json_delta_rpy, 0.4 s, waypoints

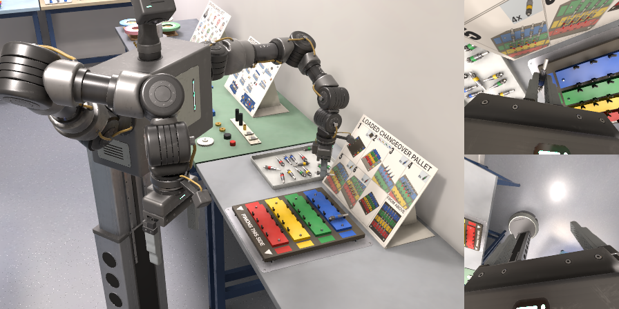R 452 -446 462, 0 0 -100, 0 -100 0, 110. L 384 499 99, 0 0 -100, 29 -96 0, 13. Base. Camera 977 -1086 1107, -46 74 -49, 85 52 -1

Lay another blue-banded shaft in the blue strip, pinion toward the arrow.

{"right": {"position": {"x": 0.1, "y": 0.2, "z": -0.1}}, "left": {"position": {"x": 69.6, "y": -106.2, "z": -5.5}, "rotation": {"roll": 0.2, "pitch": -0.1, "yaw": 25.6}, "grip": 0.06}}
